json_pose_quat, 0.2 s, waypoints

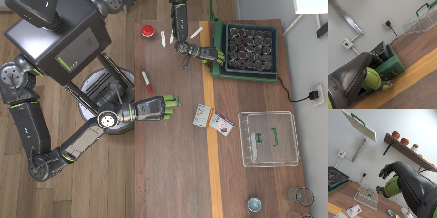R 490 90 417, 40 61 -68, 46 50 73, 30, tips 15 24 124, 23 69 125, 6 70 125, -10 40 66, -21 39 60. L 455 486 33, 41 29 -87, -70 -51 -50, 55, tips 23 -10 124, 21 -80 126, 4 -80 125, -13 -81 121, -28 -85 109. Camera 602 -76 1228, -14 16 -98, 73 69 0
{"right": {"position": [0.490, 0.090, 0.417], "rotation": [0.092, 0.311, 0.862, 0.390], "gripper": 0.030, "thumb": [0.015, 0.024, 0.124], "index": [0.023, 0.069, 0.125], "middle": [0.006, 0.070, 0.125], "ring": [-0.010, 0.040, 0.066], "little": [-0.021, 0.039, 0.060]}, "left": {"position": [0.455, 0.486, 0.033], "rotation": [0.230, -0.862, 0.436, -0.120], "gripper": 0.055, "thumb": [0.023, -0.010, 0.124], "index": [0.021, -0.080, 0.126], "middle": [0.004, -0.080, 0.125], "ring": [-0.013, -0.081, 0.121], "little": [-0.028, -0.085, 0.109]}}

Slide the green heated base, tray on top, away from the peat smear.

{"right": {"position": [0.489, 0.090, 0.416], "rotation": [0.092, 0.310, 0.863, 0.389], "ring": [-0.010, 0.041, 0.066]}, "left": {"position": [0.454, 0.485, 0.044], "rotation": [0.232, -0.862, 0.435, -0.120], "gripper": 0.063, "thumb": [0.013, -0.007, 0.124], "index": [0.021, -0.084, 0.126], "middle": [0.004, -0.084, 0.125], "ring": [-0.013, -0.084, 0.121], "little": [-0.027, -0.086, 0.109]}}
